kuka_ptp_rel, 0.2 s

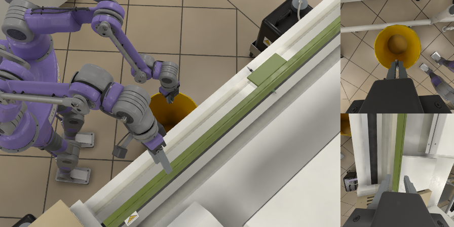R joints 20 20 53 -9 65 -63, 521 -404 1314, 28 -28 -92, 65 -65 39, 36. L joints -8 69 158 1 85 -37, 509 95 604, 2 -2 -100, -71 -71 0, 7. Torso joints 333. Camera 571 -772 2540, -3 38 -92, 100 5 -1

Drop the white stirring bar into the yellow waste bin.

L: PTP_REL {A1 0.16, A2 6.75, A3 1.74, A4 -0.56, A5 0.74, A6 -0.11}
L: GRIP(0.3)
